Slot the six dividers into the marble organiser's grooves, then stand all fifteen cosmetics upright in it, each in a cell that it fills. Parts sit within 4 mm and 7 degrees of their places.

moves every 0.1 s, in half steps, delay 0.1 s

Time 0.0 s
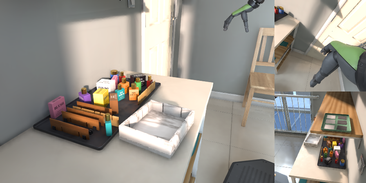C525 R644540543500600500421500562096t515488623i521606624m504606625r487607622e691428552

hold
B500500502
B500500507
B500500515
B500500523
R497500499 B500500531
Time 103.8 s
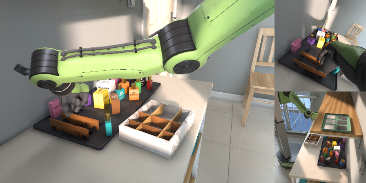C525 R448577382479596517541493591013t514533624i524561625m506561625r490540566e521523348

B525499487
R504496498 B513499493
hold
hold
hold
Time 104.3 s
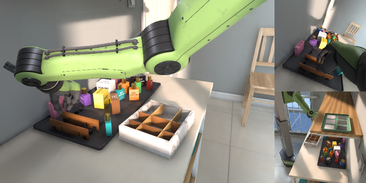C525 R443577384479596517544493590013t514533624i524561625m506561625r490540566e516523347

hold
hold
hold
hold
hold
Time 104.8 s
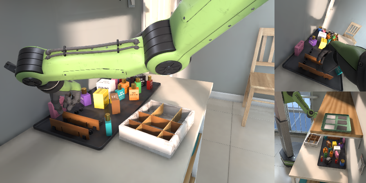C525 R443577383479596517544493590013t514533624i524561625m506561625r490540566e516523347

B500500495
B500500485
B500500478
B500500483
hold
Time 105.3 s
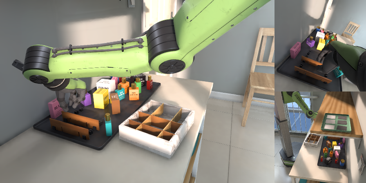C525 R449576389480596518548493588013t514533624i524561625m506561625r490540566e520523350

hold
hold
hold
hold
R498516486496496502500
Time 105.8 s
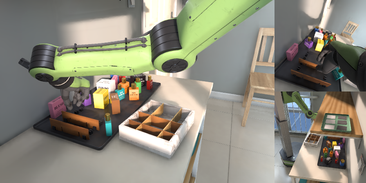C525 R449576390480596518548493588013t514533624i524561625m506561625r490540566e520523350

R496534471495494502500
R496544462493492503500
R497540464493492503500
R498528477
R500518491
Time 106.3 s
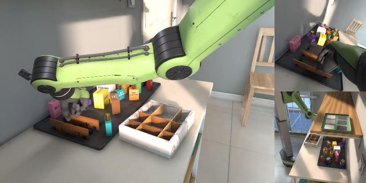C525 R448585382477597512543499590013t514533624i524561625m506561625r490540566e522527347

R499518498498500501500
R500524500496500502500
R498524501
R500518500498500501500t501505500i500496500m500496500
R500512500498500501500i500495500m500495500
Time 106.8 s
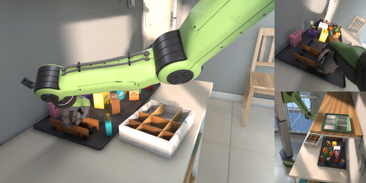C525 R448590382476597510543502590013t514533624i524561625m506561625r490540566e521528345

R500510500t500505500i500495500m500495500
Rt500505500i500494500m500495500
Rt500505500i500494500m500495500
Rt500503500m500495500
Rt501505498i499498499m500499499
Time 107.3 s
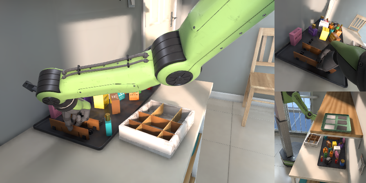C525 R448592382476597509543502590000t515538625i524553626m506554626r490540566e521528345

Rt501510496i498497498m500498498r500500498
Rt501513495i498496498m500496497r500500497
Rt501511496i499494497r500500497
Rt501511496i499493497m499494497r500500497
Rr500500497
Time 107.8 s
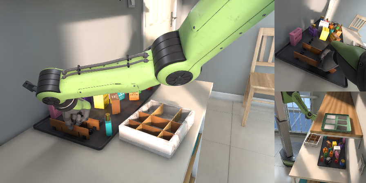C525 R448592382476597509543502590000t515540624i524554626m507554625r490540563e521528345

R499494498r500500497
R499486498502500499500
R499476498r500501497
R501470497504500498500
R499458498505500498500
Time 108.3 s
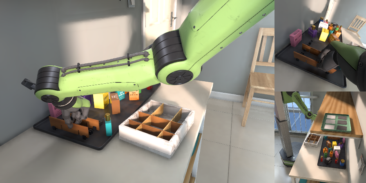C525 R448589382476597510543501590000t515540624i524553625m506554625r490541558e521527346

R499450498505500498500r500501498
R499444498505500498500
R500446496505500498500
R498446496505500498500
R499446494505500498500
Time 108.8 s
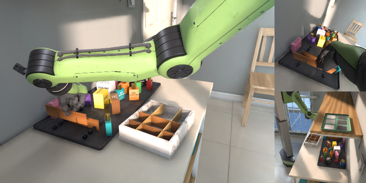C525 R448575381478596515543495590000t515540624i524553625m506554625r490542556e522525350

R506452480505498498500
R517460464503494497500r500501500
R529480443501490497500
R537498427498488501500
R545514419495486502500
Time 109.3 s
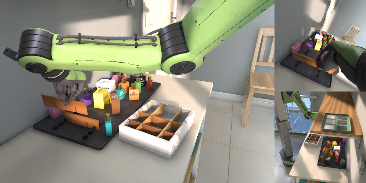C525 R452566372479596517538492592000t515540624i524553625m506554625r490543556e527526351

R547518422493486503500
R543518435493488503500
R535516450495492502500
R518510472496496502500
R504504489
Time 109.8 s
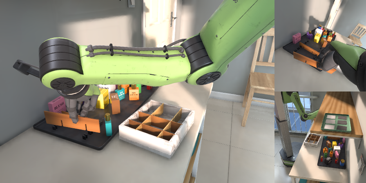C525 R463570356475596510529498596000t515540624i524553625m506554625r490543556e537531351

hold
hold
hold
R500500500500500500500
B497500498
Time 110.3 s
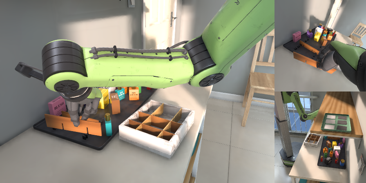C525 R463570355475596510528498596000t515540624i524553625m506554625r490543556e537531350

B486500494
B472500488
R507496501 B457501482
B447501477
B440502475
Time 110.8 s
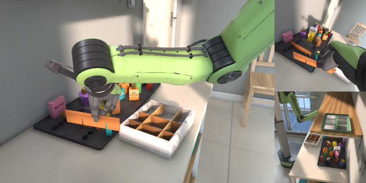C525 R483570365475596511533498594000t515540624i524553625m506554625r490543556e557531357

B438502475
B440502476
B446501480
B456501484
B470500489
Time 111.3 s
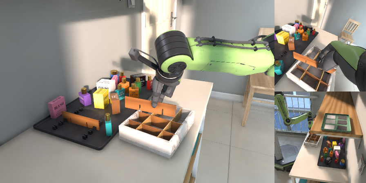C525 R521570380476596513540498591000t515540624i524553625m506554625r490543556e593531366

B485500494
hold
hold
hold
hold
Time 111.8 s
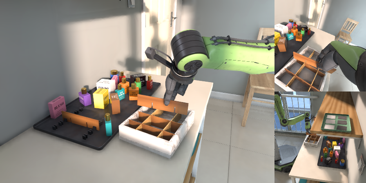C525 R524570382476596513541498591000t515540624i524553625m506554625r490543556e598531367

hold
hold
hold
R500508515502508499500
R506516532504516498500
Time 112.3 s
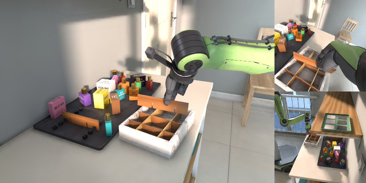C525 R525571383477596514543498590000t515540624i524553625m506554625r490543556e598531367

R510528542504520498500
R512534536502520499500
R508524523502514499500
hold
hold
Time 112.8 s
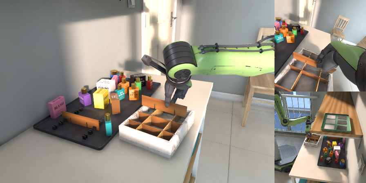C525 R527577390480596518555496584000t515540624i524553625m506554625r490543556e596531366

hold
R498502501498500495500
R496504500496500491500
R496506500
R500508500
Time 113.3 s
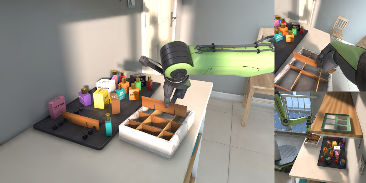C525 R526577390484597517555495584000t515540624i524553625m506554625r490543556e594531365

R502506499
hold
hold
hold
R497502499500502500500
R498504501
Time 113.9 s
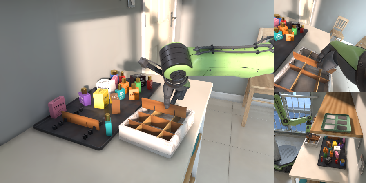C525 R526578390483597516555495583000t515540624i524553625m506554625r490543556e594532365

R498506501500500500500
R500506500
R500504500500500500500
R499504498
hold
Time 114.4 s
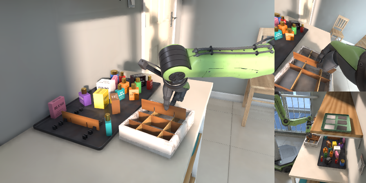C525 R526580390483597516555496583000t515540624i524553625m506554625r490543556e594532365

R500502500500500500500
R498502501
hold
R498502501
R501502502
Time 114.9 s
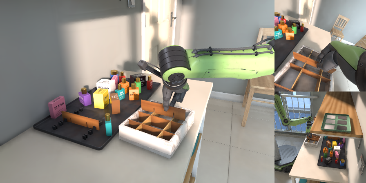C525 R526580391483597516555496583000t515540624i524553625m506554625r490543556e594532364

R500504500
R499504498501500502500
R501504497
R502504499502500504500
R502504499
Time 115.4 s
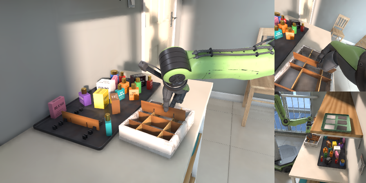C525 R526581390482597516555497583000t515540624i524553625m506554625r490543556e595532364

R502504499502500504500
hold
hold
R500498500500500500500
hold
R500500500
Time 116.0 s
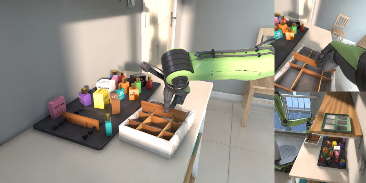C525 R526582390480597516555497583000t515540624i524553625m506554625r490543556e595532365

R499510498e500510500
R499526498e500526500
R499538498e500540500
R500536500e500538500
R500524500e500526500
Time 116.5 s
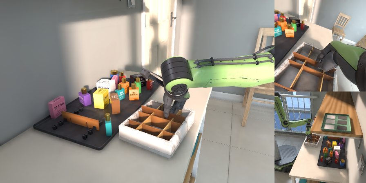C525 R526589390480597516555497583000t515540624i524553625m506554625r490543556e595539365

hold
hold
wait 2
Rt501509497i498494498
R499498498t500503499i499498499m500498499
R499496498t500499500i500501500m500501500
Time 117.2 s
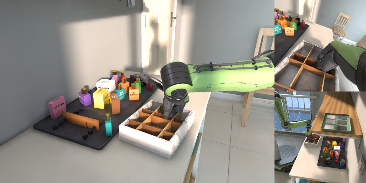C525 R526590390480597516555497583000t515540624i524554625m506554625r490543556e595540365

Rt500498500i500502500m500502500
R500494500t500497500i500503500m500503500
R500492500502500499500t500496500i500504500m500504500
R500486500m500503500
R500478500502500499500r500498504
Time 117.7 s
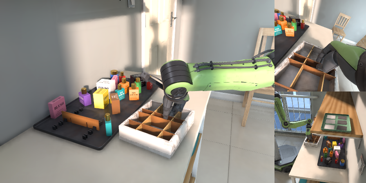C525 R526588390480597517555497583008t514535624i524559626m506559625r490543556e595540365

R500468500504500498500i500501500r500497506
R498462501504500498500t501499500r500498507
R492460512505498496500r500499506
R483464530504496494500t500498500i500502500m500502500r500500504
R474480551501496488500
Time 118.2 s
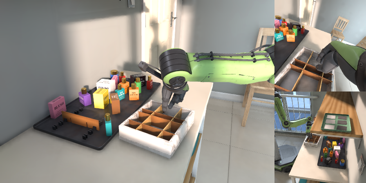C525 R524579393483596520554492584011t515534624i524560626m506560625r490540565e592537368

R470494566497498484500i500501500
R472498569494502481500
R478496564493506484500
R484494562492506486500
R489496559490504487500
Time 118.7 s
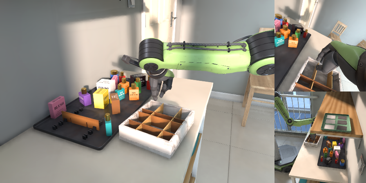C525 R518578410498599514554489583013t515533624i524561626m506561625r490540566e579530368

R493496558489504490500
R496496556488504492500
R499494547490502493500
R502494534491500495500
R502496519
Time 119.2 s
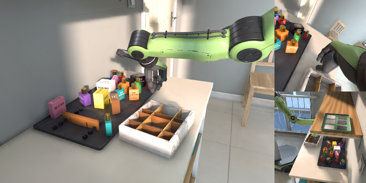C525 R518577423506600504555493583013t515533624i524561626m506561625r490540566e569522369

hold
R502500499
hold
hold
hold
B504500501
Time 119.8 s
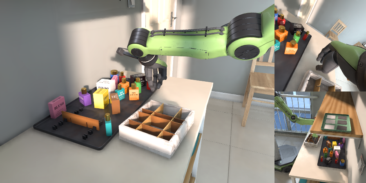C525 R518576424506600504555494583013t515533624i524561626m506561625r490540566e569522369

B514500505
B528500511
B542501518
R492502497 B553501523
R494500496 B559502525
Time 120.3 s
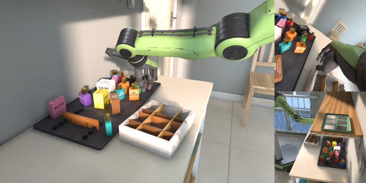C525 R500576418505600504552494585013t515533624i524561626m506561625r490540566e549522364

B562502524
B560501523
R502500499 B554501519
B543501517
R505498502 B530501513
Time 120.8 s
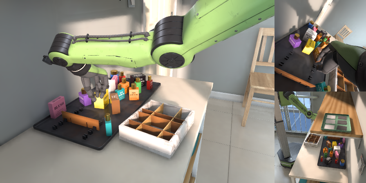C525 R458577400506600504545493589013t515533624i524561626m506561625r490540566e513522351

B515500505
hold
hold
hold
hold
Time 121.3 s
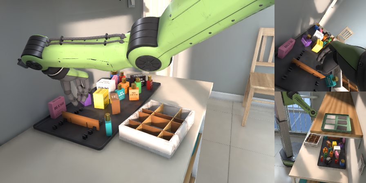C525 R452576397505600505544493590013t515533624i524561626m506561625r490540566e509522350

hold
R499500498
hold
hold
hold
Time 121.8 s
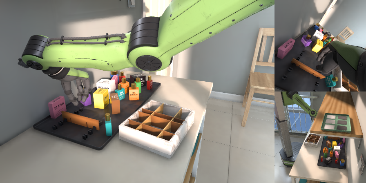C525 R451576397505600505544494590013t515533624i524561626m506561625r490540566e509522350

R498542496497498503500
R498578496494498507500
R501574497494498507500
R500542500
R500524500499500503500
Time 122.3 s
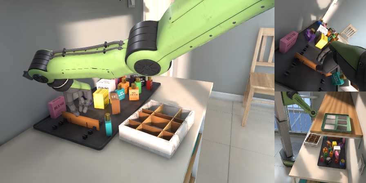C525 R451589396502600501543498590013t515533624i524561626m506561625r490540566e507524346

R500518500499500503500t500504500i500495500m500496500
R499512498t500505500m500495500
R499508498i500494500m500495500
R500504500500500500500t500504500i500494500m500495500
Rt500504500i500494500m500495500
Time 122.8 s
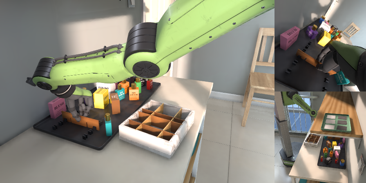C525 R451593396500600501543499590003t515537624i524555626m506556626r490540566e507524346

Rt500504500i500497499m500495499
Rt501503499i499497499m500499499
Rt501508497i498495498m500498498r500500498
Rt502513495i498496498m500497498r500500497
Ri499496498
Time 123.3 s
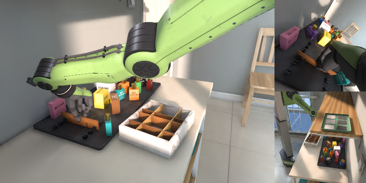C525 R451593396500600500543500590000t515538625i524551626m506553625r490540565e507524346

Ri499496498r500500497
Rt501511496i499496498r500500497
R499494498i499496498
R499486498501500497500t501512496i499496498m500498499r500501497
R499476498
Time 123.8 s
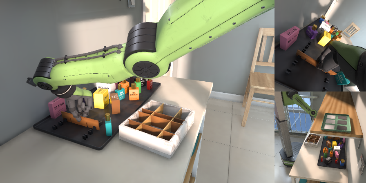C525 R451592396500600501543499590000t515538624i523551626m506552625r490540560e507524346

R497468499503500497500
R499458498503500497500t502512496i499496498r500501498
R499450498504500494500
R499446498i500499499m499496498r500501498
R497444499502500495500
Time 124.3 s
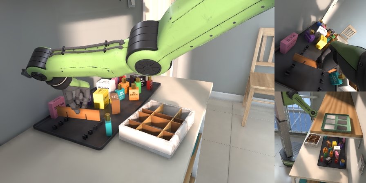C525 R451582396504600503543495590000t514538624i523550625m506554625r490542557e508523349

R497444499
R498444501503498497500
R499450512505492498500
R499460527508486499500
R496478545511476500500
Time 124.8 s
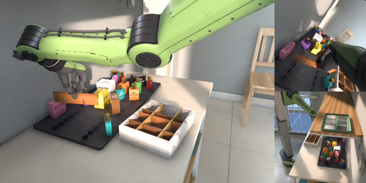C525 R450568397507600507539491592000t514538624i523550625m506554625r490542556e510520353

R495498557513470501500
R497506567516466502500
R500506570519468503500
R505504570521468502500
R507502571521468504500
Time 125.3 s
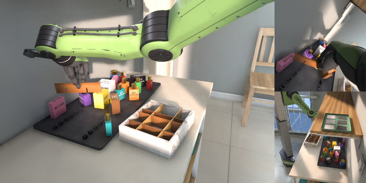C525 R450567414502598522514478597000t514538624i523550625m506554625r490542556e518518360

R510502572521468504500
R515500572521470504500
R519500573521470504500
R523500571519468504500
R525502566515468504500
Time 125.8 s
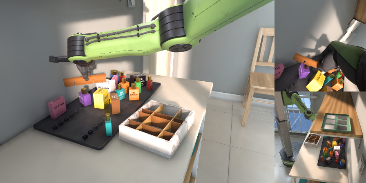C525 R453568434491592539488460591000t514538624i523550625m506554625r490542556e530514369

R528502562512468503500t504512495r500501500
R530500559510468502500
R534500553504470500500
R538500547502472499500
R541500543498472496500
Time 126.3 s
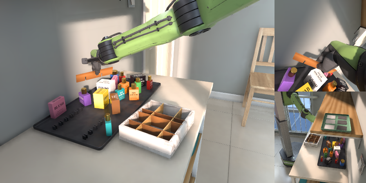C525 R460568450478588542464452580000t514538624i523550626m506554625r490543556e539505377

R544500540496474495500
R547500536493474494500
R551496530490476491500
R553494525489476490500
R556494517486478489500
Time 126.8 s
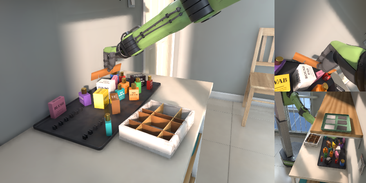C525 R472568459474591531443460572000t514538624i523550626m506554625r490543556e543498380

R559494511484480488500
R560494502482478484500
R560494493478478481500
R560500482478478479500
R556504473478478479500
